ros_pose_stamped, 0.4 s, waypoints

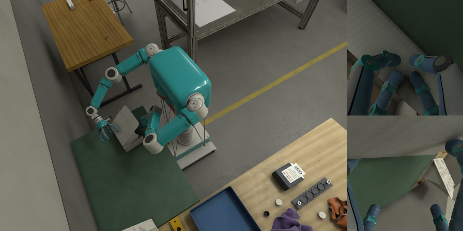R 570 -17 95, -12 82 -56, 23 57 79, 110, tips 0 -62 123, 66 0 122, 0 62 123, -62 0 123. L 365 6 54, 67 -20 -71, -73 -3 -68, 16, tips 0 16 123, 16 0 123, 0 -13 122, -17 0 123. Base. Camera 401 814 1396, -19 -48 -86, -86 50 -9
right_pose: {position: {x: 0.5697, y: -0.0170, z: 0.0950}, orientation: {x: -0.074, y: -0.880, z: -0.457, w: 0.109}}
right_gripper: {position: 0.1103}
right_thumb: {thumb_x: 0.0000, thumb_y: -0.0617, thumb_z: 0.1228}
right_index: {index_x: 0.0656, index_y: 0.0000, index_z: 0.1218}
right_middle: {middle_x: 0.0000, middle_y: 0.0620, middle_z: 0.1233}
right_ring: {ring_x: -0.0616, ring_y: 0.0000, ring_z: 0.1230}
left_pose: {position: {x: 0.3651, y: 0.0060, z: 0.0541}, orientation: {x: -0.637, y: 0.671, z: -0.328, w: 0.189}}
left_gripper: {position: 0.0159}
left_thumb: {thumb_x: 0.0000, thumb_y: 0.0163, thumb_z: 0.1231}
left_index: {index_x: 0.0165, index_y: 0.0000, index_z: 0.1229}
left_middle: {middle_x: 0.0000, middle_y: -0.0130, middle_z: 0.1218}
left_ring: {ring_x: -0.0167, ring_y: 0.0000, ring_z: 0.1228}
base: {forward: 0.0000, left: 0.0000, turn_left: 0.000}

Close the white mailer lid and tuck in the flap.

right_pose: {position: {x: 0.5650, y: -0.0172, z: 0.0823}, orientation: {x: -0.059, y: -0.882, z: -0.455, w: 0.112}}
right_gripper: {position: 0.1105}
right_index: {index_x: 0.0609, index_y: 0.0000, index_z: 0.1242}
right_middle: {middle_x: 0.0000, middle_y: 0.0622, middle_z: 0.1232}
right_ring: {ring_x: -0.0619, ring_y: 0.0000, ring_z: 0.1228}
left_pose: {position: {x: 0.3699, y: 0.0064, z: 0.0532}, orientation: {x: -0.639, y: 0.671, z: -0.325, w: 0.189}}
left_gripper: {position: 0.0282}
left_thumb: {thumb_x: 0.0000, thumb_y: 0.0166, thumb_z: 0.1231}
left_index: {index_x: 0.0166, index_y: 0.0000, index_z: 0.1229}
left_middle: {middle_x: 0.0000, middle_y: -0.0255, middle_z: 0.1261}
left_ring: {ring_x: -0.0170, ring_y: 0.0000, ring_z: 0.1228}
base: {forward: -0.0001, left: 0.0000, turn_left: 0.000}
